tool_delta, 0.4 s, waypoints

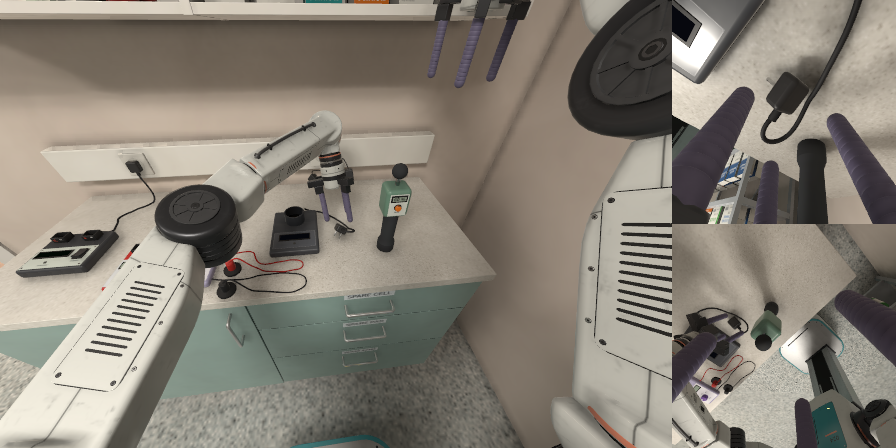R 247 67 529, 0 100 0, 99 0 11, 116. L 16 434 545, 18 94 -28, 43 18 88, 74. Camera 1397, 0 65 76, 100 0 0

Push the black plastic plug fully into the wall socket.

R500500500500500500500 L507509528500500499500
